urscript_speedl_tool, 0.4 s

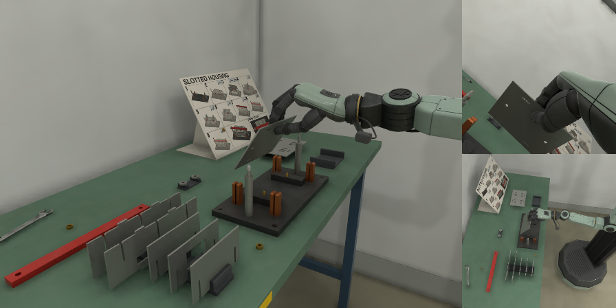R 106 200 765, -64 64 42, -61 -76 23, 0, tips 21 47 147, 27 64 150, 6 61 149, -16 58 144. Base. Camera 390, -1 33 94, 100 2 0

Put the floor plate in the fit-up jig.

speedl(in_tool([0.007, -0.065, 0.038, -0.01, 0.03, -0.11]), a=5)
rq_move(255)
set_thumb([0.000, 0.000, 0.000])
set_index([0.000, 0.000, 0.000])
set_middle([0.000, 0.000, 0.000])
set_ring([0.000, 0.000, 0.000])
set_base([0.000, 0.000, 0.000])
